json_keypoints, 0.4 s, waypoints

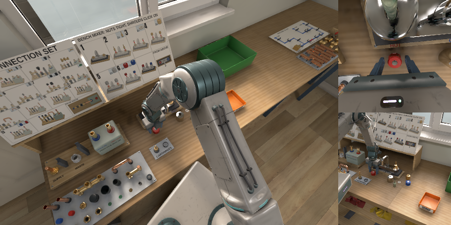R 212 505 20, 0 0 -100, 96 -27 0, 58. Base. Head 41 58. Camera -25 197 797, 40 35 -85, 66 -75 0
{"arm": {"points": [212.2, 504.1, 140.3, 174.5, 515.2, 20.4, 249.5, 493.9, 20.2]}, "base": [0.0, 0.0, 0.000], "head": [0.718, 1.012]}

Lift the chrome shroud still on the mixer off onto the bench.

{"arm": {"points": [233.7, 562.7, 195.3, 192.3, 575.0, 75.4, 275.0, 551.6, 75.2]}, "base": [-0.2, 0.0, 0.000], "head": [0.716, 1.011]}
